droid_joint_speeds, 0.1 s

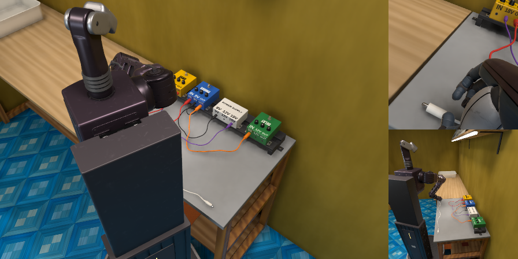R joints 73 3 -144 90 -139 79 19, 445 -72 27, 39 15 -91, 35 -94 0, 10, tips 15 22 90, 15 54 91, 5 36 62, -8 34 55, -18 33 50. Torso joints 800. Base. Camera -618 124 1136, 59 -34 -73, -50 -87 0

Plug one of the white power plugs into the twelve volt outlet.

[-0.04, -0.02, 0.02, -0.10, 0.03, -0.02, -0.03, 0.85, 0.000, 0.000, 0.000, 0.000, 0.000, 0.000, 0.000, 0.000, 0.000, 0.000, 0.000, 0.000, 0.000, 0.000, 0.000, -0.001, 0.000, 0.000, 0.00]
